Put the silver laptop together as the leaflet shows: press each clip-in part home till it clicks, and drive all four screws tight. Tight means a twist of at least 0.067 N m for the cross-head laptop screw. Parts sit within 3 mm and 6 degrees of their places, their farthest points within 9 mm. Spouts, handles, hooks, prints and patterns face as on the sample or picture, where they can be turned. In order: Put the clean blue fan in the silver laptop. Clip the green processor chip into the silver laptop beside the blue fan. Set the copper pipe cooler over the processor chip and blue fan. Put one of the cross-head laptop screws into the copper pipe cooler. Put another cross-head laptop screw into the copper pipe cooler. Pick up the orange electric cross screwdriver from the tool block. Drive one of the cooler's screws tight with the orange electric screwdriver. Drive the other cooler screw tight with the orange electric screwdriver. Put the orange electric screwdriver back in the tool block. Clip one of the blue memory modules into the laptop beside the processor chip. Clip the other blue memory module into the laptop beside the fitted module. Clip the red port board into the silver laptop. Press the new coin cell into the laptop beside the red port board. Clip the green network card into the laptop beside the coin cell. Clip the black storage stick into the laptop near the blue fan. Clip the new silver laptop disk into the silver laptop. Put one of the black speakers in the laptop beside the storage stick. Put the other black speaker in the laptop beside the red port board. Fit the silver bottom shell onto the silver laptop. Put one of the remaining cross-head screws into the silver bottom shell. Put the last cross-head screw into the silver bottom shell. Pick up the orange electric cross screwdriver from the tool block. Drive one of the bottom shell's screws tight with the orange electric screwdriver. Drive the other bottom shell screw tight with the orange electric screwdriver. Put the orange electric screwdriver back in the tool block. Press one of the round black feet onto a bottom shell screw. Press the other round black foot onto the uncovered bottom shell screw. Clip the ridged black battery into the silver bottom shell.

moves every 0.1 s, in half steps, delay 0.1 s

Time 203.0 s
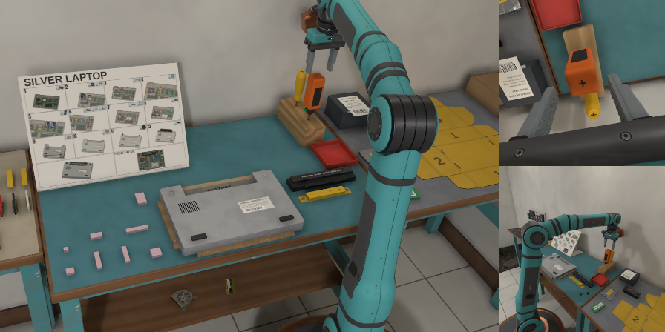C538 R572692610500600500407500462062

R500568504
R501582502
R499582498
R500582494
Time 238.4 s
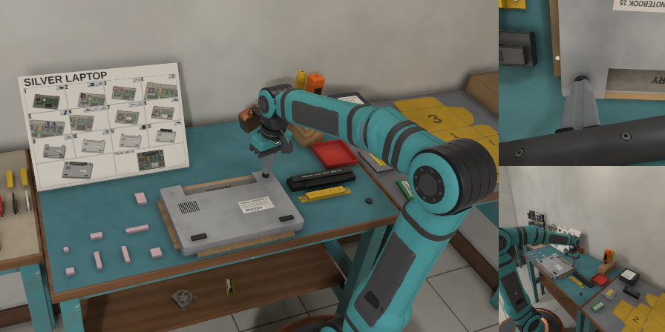C538 R535742547500600500420500441000

R501542497
R501546497
R501546497
hold
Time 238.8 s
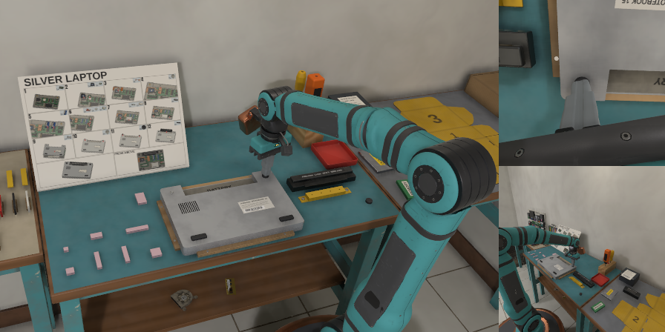C538 R535743547499600501420500441000

hold
R501522497
R501498497
R501470497
R509444496
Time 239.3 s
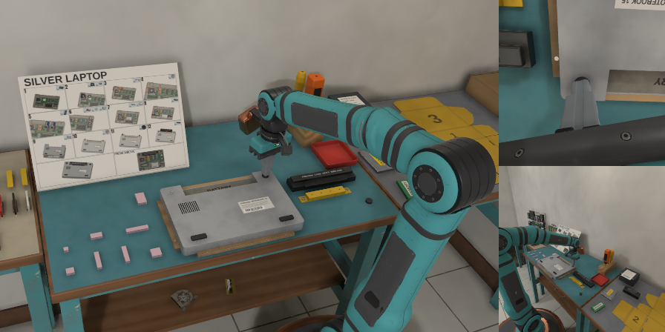C538 R535743547500600500420500441000

R544440490502498499500
R586456483502496499530
R618478481500494500500
R630488480500494500500
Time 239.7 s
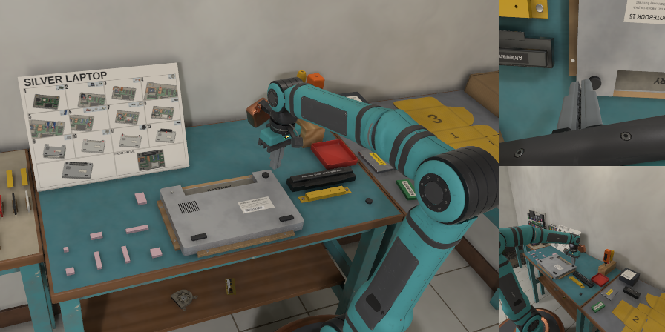C538 R546735545500600500421500439023

R632492479500494500500
R634492478500494500500
R633494476499494498500
R634496478501494497500
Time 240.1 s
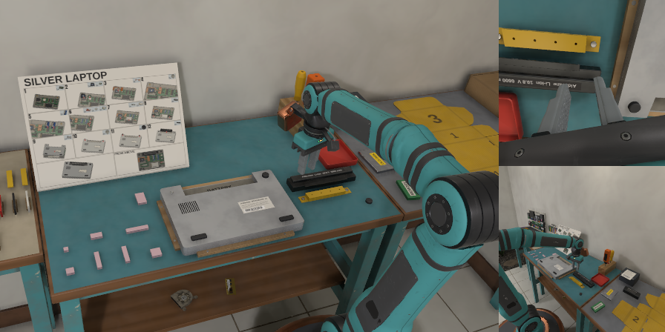C538 R565734542499600500423499437030

R632500479501492497500
R632506479
R632512479499492498500
R630524480499494498500
